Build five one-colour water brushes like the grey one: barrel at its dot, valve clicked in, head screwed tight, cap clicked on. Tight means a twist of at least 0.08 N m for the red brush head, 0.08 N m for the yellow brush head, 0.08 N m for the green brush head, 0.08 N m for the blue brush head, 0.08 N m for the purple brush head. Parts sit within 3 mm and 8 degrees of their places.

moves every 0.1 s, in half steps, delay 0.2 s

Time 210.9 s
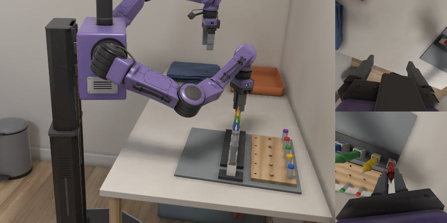C523 R575646614500600500473500596020e521616555 L549604698500600500511500401094e475546737

hold
R500502500500450498510
R500502500500402498509
R500502500500362498500
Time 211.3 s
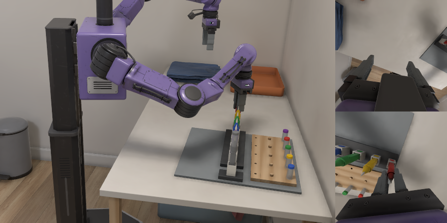C523 R575646614500600500474500596020e521616555 L549603698500600500511500401094e475546737

R500498500498356500500
R500498500498354500500e508472488
R500498500498356500500
R500500500500354500500
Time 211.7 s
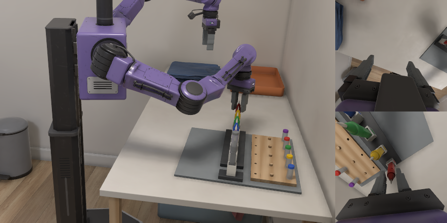C523 R575646614501600500414501550029e522612552 L549603698500600500511500401094e475546737

R500500500500354500500
R500500498500354502500
R500498500500356502500
R500498500500356500500
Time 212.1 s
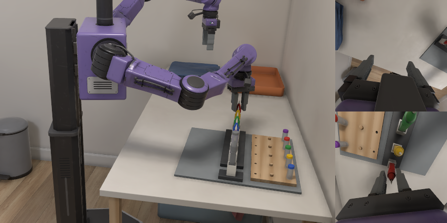C523 R575646614501600500411500455029e523605549 L549603698500600500511500401094e475546737

R500500500500354500500
R500500500500354500500e504476496
R500500500498354500500
R500500500500356500500
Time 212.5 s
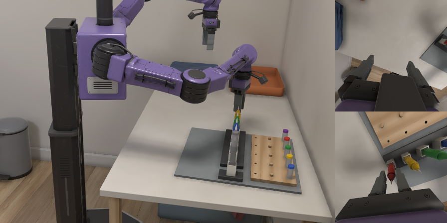C523 R575646614500600500477500403029e524599548 L549603698500600500511500401094e475546737

R500500500500354500500
R500498498500354500500
R500498498500354500500
R500500498500356500500e502478498
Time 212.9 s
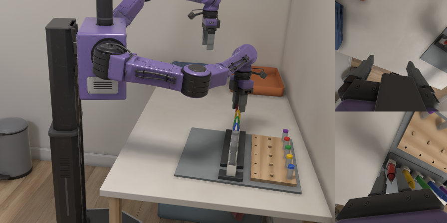C523 R575646614500600500551500414029e524596547 L549604698500600500511500401094e475546737

R500500500500356500500
R500500500498354500500
R500498500498354500500
R498500500498354500500e502482502
